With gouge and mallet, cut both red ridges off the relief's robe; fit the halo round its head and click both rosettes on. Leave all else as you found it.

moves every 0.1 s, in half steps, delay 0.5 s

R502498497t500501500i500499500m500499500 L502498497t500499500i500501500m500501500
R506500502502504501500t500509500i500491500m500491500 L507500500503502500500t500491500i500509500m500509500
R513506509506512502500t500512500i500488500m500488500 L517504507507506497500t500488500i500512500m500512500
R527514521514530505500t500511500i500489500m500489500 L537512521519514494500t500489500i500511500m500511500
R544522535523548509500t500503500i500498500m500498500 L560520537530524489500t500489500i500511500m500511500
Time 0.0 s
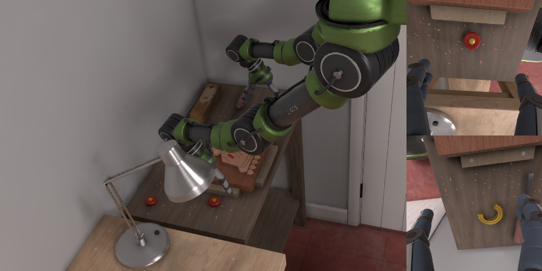C539 R515788648500600500408500540126t500425646i512574647m488574647e558705597 L461788542500600500592500460126t500575645i512426647m488426647e506699497

R560528547530568513500t500514502i500490502m500490502 L586526551545534488500t500489500i500511500m500511500
R573530553536582515500t500503500i500498500m500498500 L606528562558544484500t500489500i500511500m500511500
R580528554537592516500t500512501i500490501m500490501 L619528567571548486500t500489500i500511500m500511500
R583522549537598516500t500495498i500503498m500503498 L624524567578552489500t500489500i500511500m500511500
R582514543535602517500 L624516563588552496500t500489500i500511500m500511500
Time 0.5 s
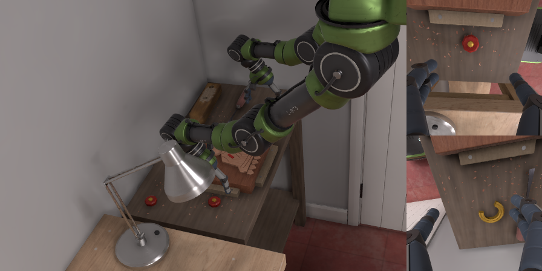C539 R517789650499600504412497547107t500437646i512561647m488561647e561706597 L464789544502600505590500457107t500563646i512438647m488438647e509701496

R581508537533602519500i500505499m500505499 L622508556597550502500t500496500i500503500m500503500
R579502531531602519500 L616498547601546510500t500487498i500510499m500510499
R578498525528604520500 L610488535605542518500t500497500i500503500m500503500
R578494521527604521500 L602478522607536529500t500487498i500511499m500511499
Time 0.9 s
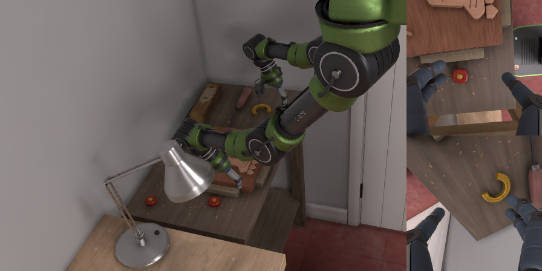C539 R527794659497597523440480578093t500446647i512555648m488555648e571712594 L480794555513593533578510439081t500550646i512451647m488451647e519710490

R576492517523604523500 L593470507607528536500t500503500i500499500m500499500
R577490512522604525500 L587462488605522545500t500504500
R575488508519604525500 L581452471603514555500
R575486504517604529500 L573444451597508563500
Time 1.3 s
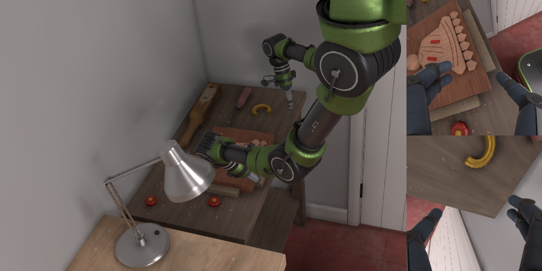C539 R540796666505592540491461592104t500439645i512560647m488560647e581717587 L498795565526568569560544434060t500538645i512461647m488461647e532718479

R574484503515604530500 L566436437591504572500
R573484500516602533500 L553432427580500574500
R573484500515602535500 L542434427568496574500
R573484497514600536500 L528442436552494566500
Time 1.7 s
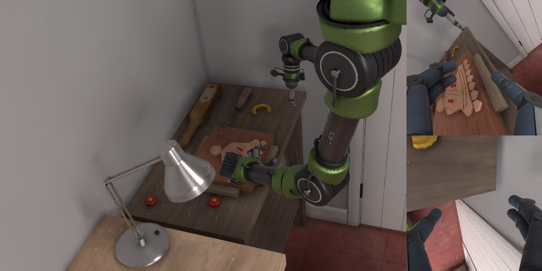C539 R552795669518588544545453576104t500439645i512560647m488560647e588721581 L513789568530527592538585463058t500538645i512463646m488463646e546724465

R573482500512600538500 L514456452536494550500
R572482499512596538500 L507470469521496532500
R567484498512588538500 L504484483512498518500
R556486497511572532500
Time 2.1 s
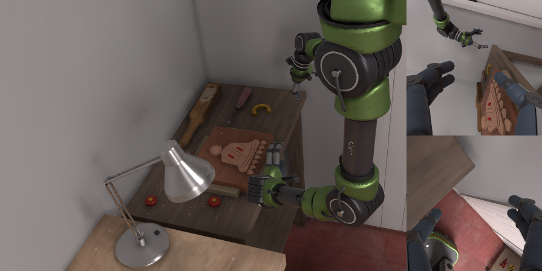C539 R563793670527588539585459535104t500439645i512560647m488560647e593723574 L523779559530492595502600507061t500540645i512462646m488462646e562724449

R541488497509554526500
R527492497506534516500
hold
hold
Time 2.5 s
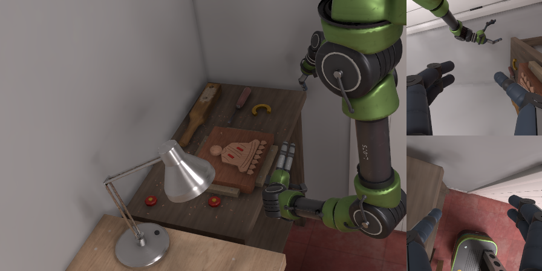C539 R573791670527591530596475489104t500439645i512560647m488560647e596724569 L526772553531483594477594525061t500540645i512462646m488462646e567723444

hold
hold
hold
hold
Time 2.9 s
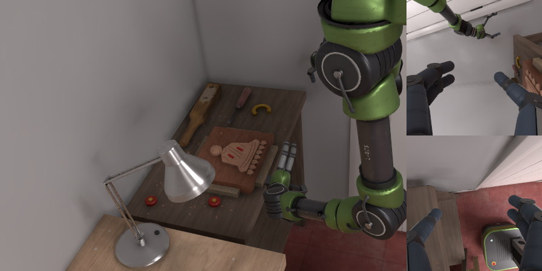C539 R581789670522594526589492455104t500439645i512560647m488560647e598724563 L526771552531482593473592527061t500540645i512462646m488462646e568723443

R502498497 L501498496
R503498495
hold
L502498497
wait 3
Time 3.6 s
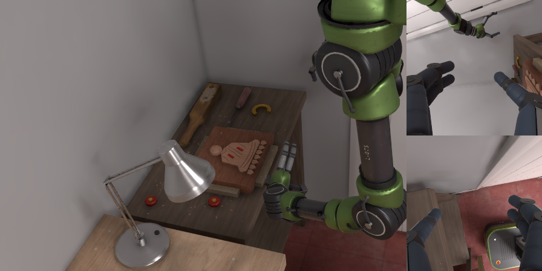C539 R581789670522594526588493454104t500439645i512560647m488560647e598724563 L526771552531482593473593527061t500540645i512462646m488462646e568723443

B500500501
B501497507
B504492518
B507486531
B510480543
R499502504 B512476553
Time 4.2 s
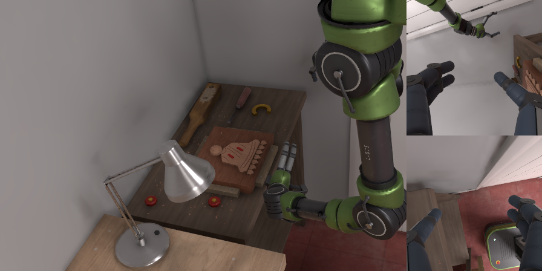C539 R581789670522594526588493454104t500439645i512560647m488560647e598724562 L526771552531482593473593527061t500540645i512462646m488462646e569723443

B514472562
B516469570
B517467575
B518466578
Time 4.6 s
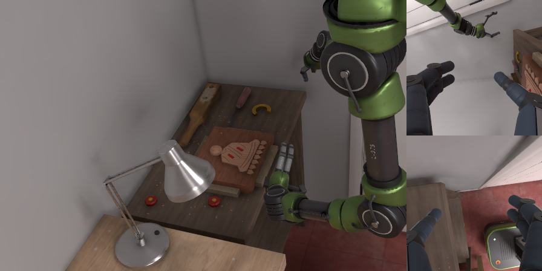C539 R571788672520594528591493459104t500439645i512560647m488560647e595724566 L523771551525482595471592525061t500540645i512462646m488462646e571723445

B519466579
B519466579
B518467576
B516469571
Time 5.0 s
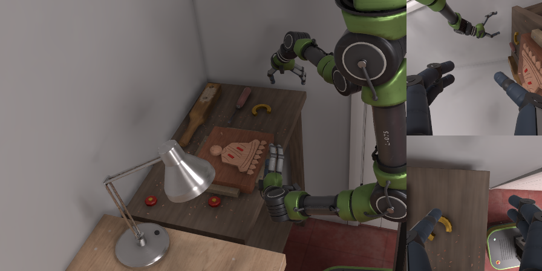C539 R532789679513594531598493480104t500439645i512560647m488560647e578724580 L511771550504482598467592518061t500540645i512462646m488462646e582723457

B515472564
B512476555
B510480545
B507485533
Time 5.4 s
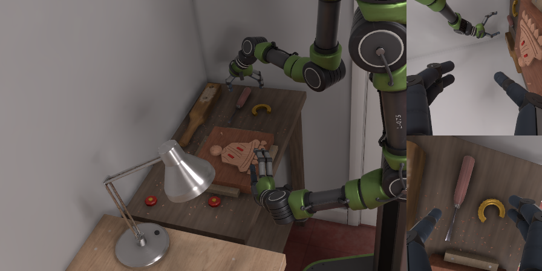C539 R490789676506594533600492503104t500439645i512560647m488560647e557724590 L499771546481482597463593510061t500540645i512462646m488462646e590723471

B505491521
hold
hold
hold
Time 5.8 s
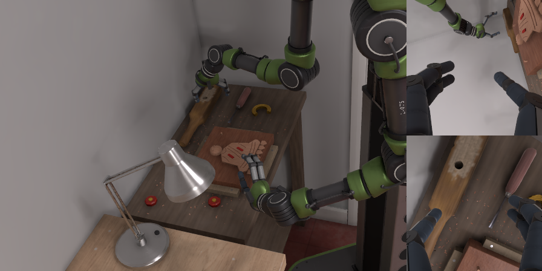C539 R460789668501594534598492519104t500439645i512560647m488560647e541724594 L492771541465482592462593504061t500540645i512462646m488462646e593723482

R507500507496508502500 B500500501
R508504520489520505500
R511510544477540508500
R516512565466558510500
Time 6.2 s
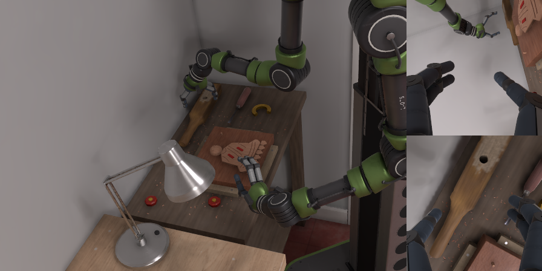C539 R454789665499594534597492523104t500439645i512560647m488560647e538724595 L490771539462482591462593503061t500540645i512462646m488462646e594723485

R513508585459570513500
R509504592458574512500
R500498583463562511500
R494494564473548508500
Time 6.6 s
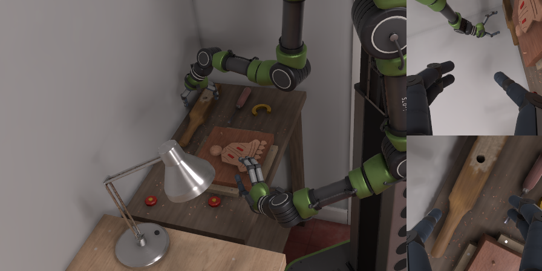C539 R455789666500595531598494518104t500439645i512560647m488560647e537724595 L490771539462482591462592503061t500540645i512462646m488462646e594723485

R492494539484528506500
hold
R499496504
R503496500500502500500
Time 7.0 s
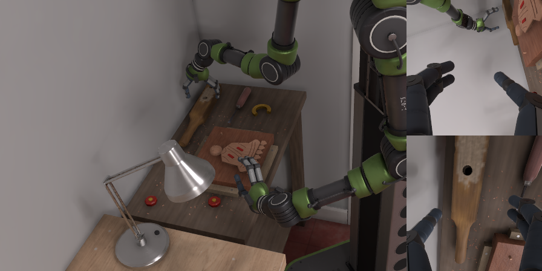C539 R456791678502599510599500483104t500439645i512560647m488560647e530723604 L490771539462482591462593503061t500540645i512462646m488462646e593723485

hold
hold
hold
R501508498t500505500i500496500m500496500
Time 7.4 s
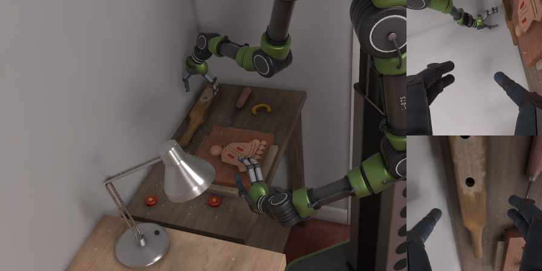C539 R455791684500600500594500467104t500439645i512560647m488560647e525721612 L490771539462482591462593503061t500540645i512462646m488462646e594723485

R500522500t500506500
R499544502t500506500i500496500m500496500
R498562503500498500500t500506500i500495500m500495500
R499574504t500506500
R500578503t500506500i500495500m500495500
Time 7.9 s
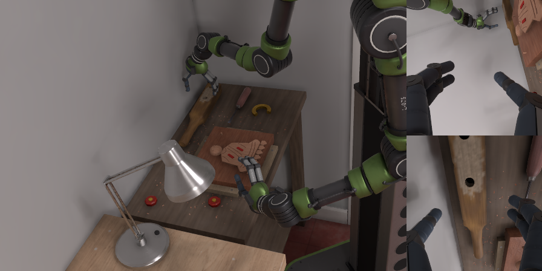C539 R455790684500600500594500466104t500439645i512560647m488560647e525721612 L490771539462482591462593503061t500540645i512462646m488462646e594723485

R502570501t500506500i500495500m500495500
R503556500t500506500i500495500m500495500
R504540498t500506500i500495500m500495500
R504524498t500506500i500495500m500495500
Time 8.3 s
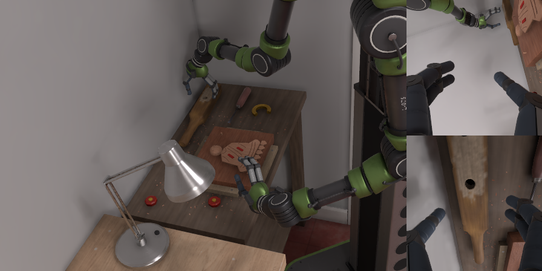C539 R454796685500600500594500467093t500446645i512556647m488556647e524720613 L490771539462482591462593503061t500540645i512462646m488462646e594723485

R504514498t500505500i500495500m500495500
Rt500505500i500495500m500495500
Rt500505500i500495500m500495500
Rt500500501i500495500m500495500
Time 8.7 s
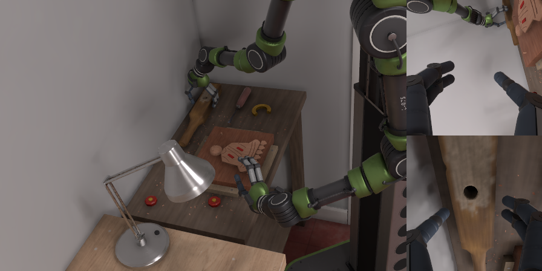C539 R454809685500600500594500467078t500454645i512549647m488549647e520718618 L490771539462482591462593503061t500540645i512462646m488462646e594723485

Rt500499500i500495500m500495500
Ri500495500m500495500
Ri500495500m500495500
Ri500495500m500495500
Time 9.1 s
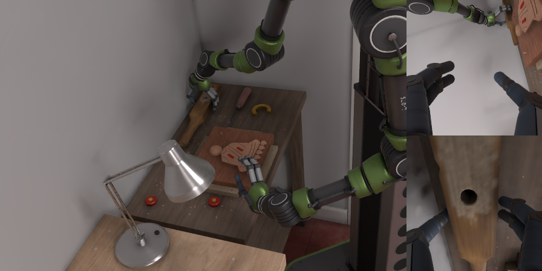C539 R454811685500600500594500467067t500459645i512544647m488544647e520718619 L490771539462482591462593503061t500540645i512462646m488462646e594723485

Ri500499500m500499500
Rt500512499i500492499m500492499
Rt500523496i500485497m500485497
Rt500530492i500478495m500478495
Ri500478495m500478495
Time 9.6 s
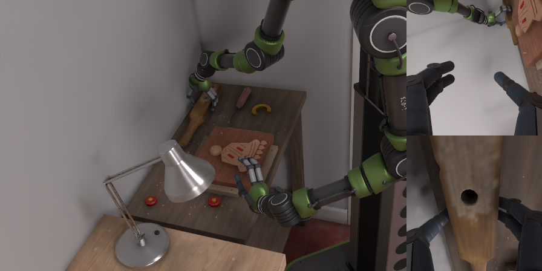C539 R454811685500600500594500467061t500459645i512537647m488537647e520718619 L490771539462482591462593503061t500540645i512462646m488462646e594723485

R503496500t500529491i500476494m500476494
R503494500t500529492
R503488500
R501476498
R501456496
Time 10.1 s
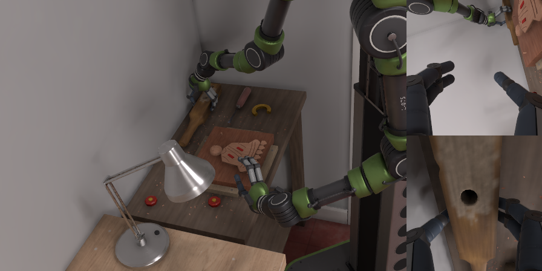C539 R454811685500600500594500467057t500462645i512536646m488536646e520718619 L490771539462482591462593503061t500540645i512462646m488462646e594723485

R499438487499498502500
R500428466496492502500 L501500496502500501500
R497422442493486503500 L498502496504498501500
R494428411493476503500 L492504497508498503500
R490434388493466503500 L486504500509496504500
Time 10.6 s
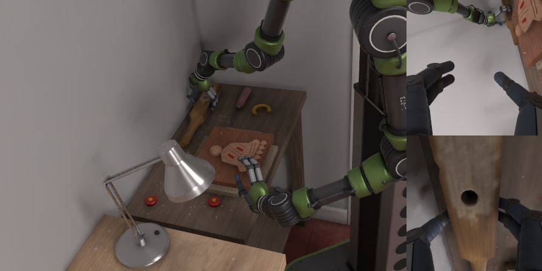C539 R454809685500600500594500467057t500462645i512536646m488536647e520718618 L490771539462482591462593503061t500540645i512462646m488462646e594723485

R488442372494458501500 L484502501509498504500
R486446363494452501500 L486500502
R486450360498446499500 L492498501
R487452359501442498500 L497498500502500501500
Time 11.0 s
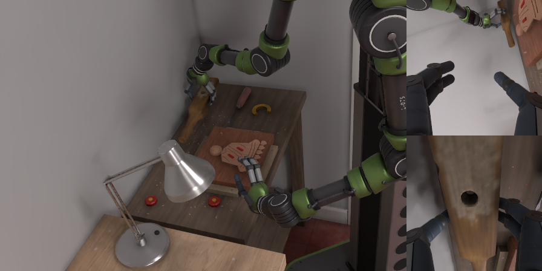C539 R453799678499600498596500473057t500462645i512536646m488536647e525721611 L489771539461480590462592504061t500540645i512462646m488462646e593723485

R488454357506438499500
R492456355507436500500
R495458354510434500500
R499460352510430500500
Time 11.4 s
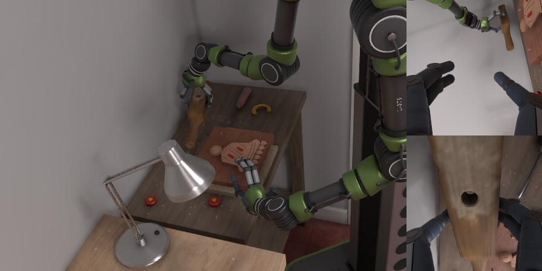C539 R451791658500600496600500497057t500462645i512536646m488536647e531724601 L487772539461476589460591507061t500540645i512462646m488462646e589724485

R503462353512428501500
R509464352513426502500
R515464354515424503500
R520464353515422503500
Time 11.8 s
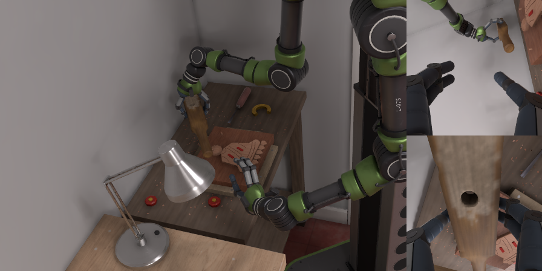C539 R450785636501600500595499530057t500462645i512536646m488536647e538725593 L487771539461476589460591508061t500540645i512462646m488462646e589724485

R526466355515420503500
R531466355514420505500
R537464357514418508500
R540462359514418508500
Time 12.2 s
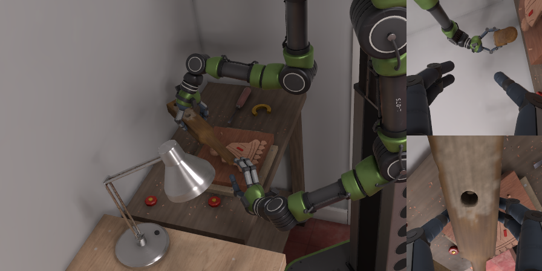C539 R450780613499600509577495564057t500462645i512536646m488536647e545725590 L486772539461476589460591508061t500540645i512462646m488462646e589724485

R543460362514416512500
R545458363512416514500
R544454365511416515500
R543452366508418516500
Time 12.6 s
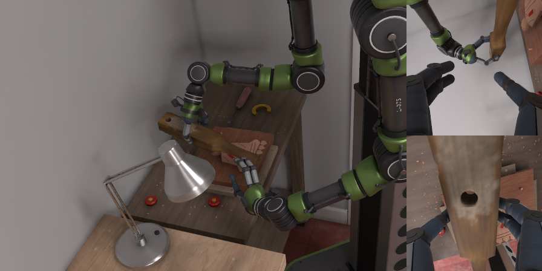C539 R454775591492598516544489589057t500462645i512536646m488536647e553724590 L487771539461475589460591508061t500540645i512462646m488462646e589724485

R539452376507424517500
R535454388503432517500
R528460412501448516500
R520470436499462512500
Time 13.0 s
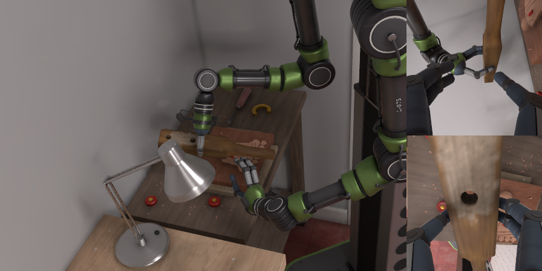C539 R460770573479596517507484598057t500462645i512536646m488536647e557723593 L487771539461475589460591508061t500540645i512462646m488462646e589724485

R512480462
hold
hold
hold
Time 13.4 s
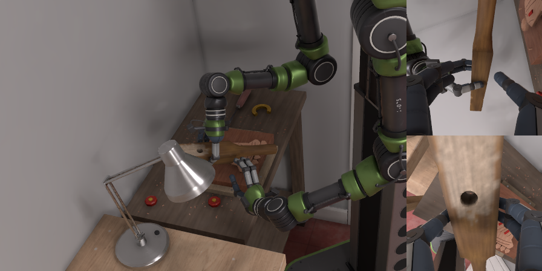C539 R465763554465593510470479593057t500462645i512536646m488536647e558723597 L487772539461475589460591508061t500540645i512462646m488462646e589724485

hold
hold
hold
hold
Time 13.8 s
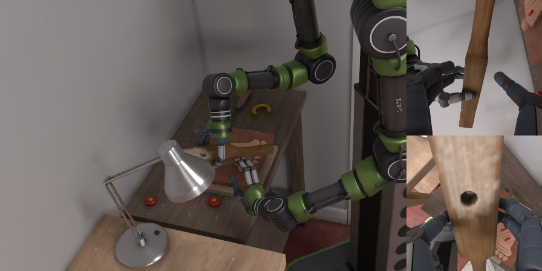C539 R467761547460592505460477589057t500462645i512536646m488536647e557723599 L487771539461475589460591508061t500540645i512462646m488462646e589724485

R503496502 L503498502
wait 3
L492496521499500504500
L481492545499502509500
L468486573499502509500
L462478593
L460474602499500504500
L461470604
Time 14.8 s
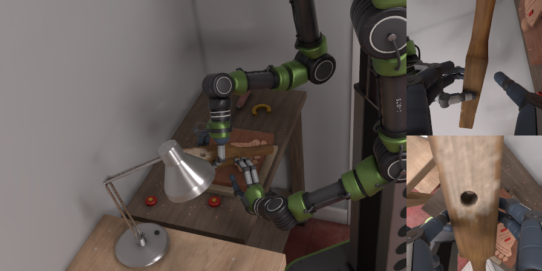C539 R467761547460592505459478589057t500462645i512536646m488536647e557723598 L486771540461475589460591508061t500540645i512462646m488462646e589724485

L468472590
R504494501 L475476573
L483482552
L489488536
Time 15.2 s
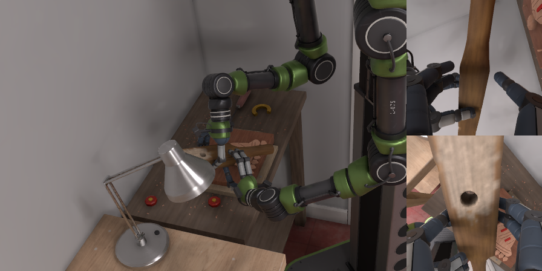C539 R467761547460592505459478589057t500462645i512536646m488536647e557723598 L481769550463474589456590508061t500540645i512462646m488462646e584724484

hold
L498496510
hold
hold
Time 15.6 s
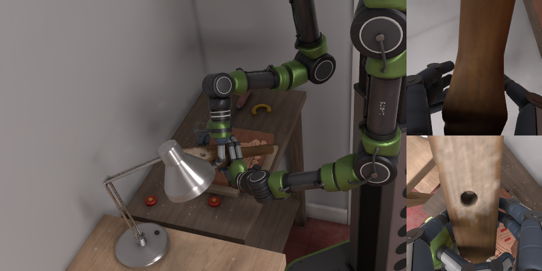C539 R467761547460592505459478589057t500462645i512536646m488536647e557723599 L475765565463474589456589507061t500540645i512462646m488462646e576725485

Lm500499500
hold
Lt500490500i500509500m500509500
Lt500486502i500510502m500513501
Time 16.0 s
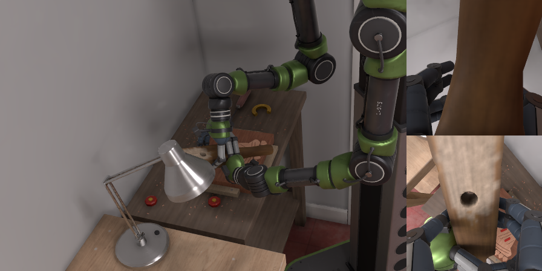C539 R467761547460592505459478589057t500462645i512536646m488536647e557723599 L474764567463474589456589507061t500540645i512462646m488462646e574725486

Lt500485502i500512501
Lt500485501i500512501
Lt500483499i500514499
Lt500482497i500514498
Lt500482496i500514498
Lt500482494i500514497
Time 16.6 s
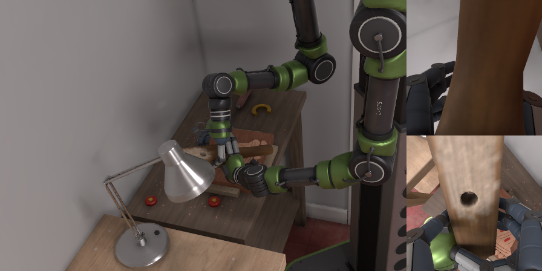C539 R467761547460592505459478589057t500462645i512536646m488536647e557723599 L474764567463474589456589507041t500528647i512470648m488471647e574725486

Lt500482494i500513497
Lt500482493i500513496
R503496500498498499500 Lt500484493i500513496
hold
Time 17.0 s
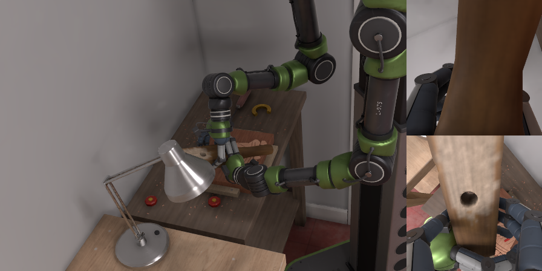C539 R467761547460592505459478589057t500462645i512536646m488536647e557723599 L474764567463474589456589507016t500512646i512484647m488474647e574725486

R503496500497498498500 L504496501
hold
Lt500504499i500498499
Lt500506499i500497498
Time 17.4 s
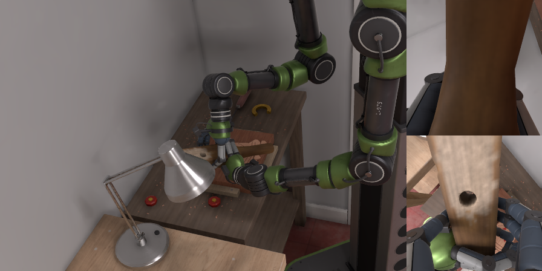C539 R467761547460591506460476588057t500462645i512536646m488535646e557723599 L474765568462475589456590506001t500504645i512496645m488474647e574725486

Lt500506498i500495498
Lt500502498
L503496500t500497498i500498500
Lt500492500i500501502
hold
Li500504501
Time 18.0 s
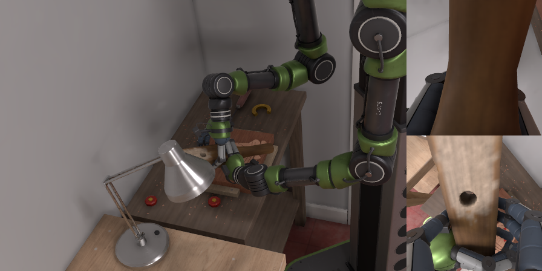C539 R467761547460592505459477588057t500462645i512536646m488535646e557723598 L474764568462475589456590507007t500509644i512495643m488474647e574725486

Li500506500
Li500508499
Li500507499
Lt500492496i500501499m500510497
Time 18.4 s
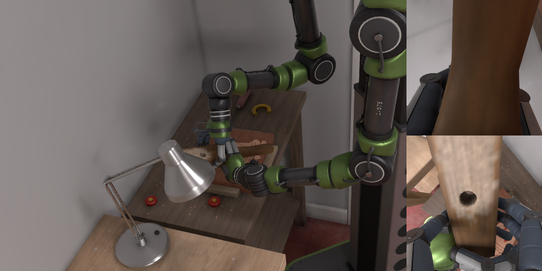C539 R467761547461592505459478588057t500462645i512536646m488535646e557723598 L474764567463475589456589507008t500509644i512493644m488474647e574725486

Lt500482490i500508495m500518494
Lt500475484i500514491m500522492
Lt500477486i500515491m500512496
Lt500478487i500516491m500502500
